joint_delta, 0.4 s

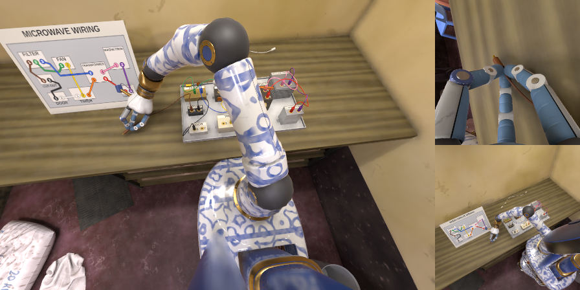R joints -18 43 24 92 38 52 67, 380 442 876, -39 59 -71, 40 -58 -71, 1, tips 0 -15 146, 6 0 149, -5 -1 148. Torso joints 454. Base. Head -7 66. Camera 0 144 1455, 41 -5 -91, -12 -99 0

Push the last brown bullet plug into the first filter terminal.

R515381498515418525415503t500503499i487496493m514496492 B500500500
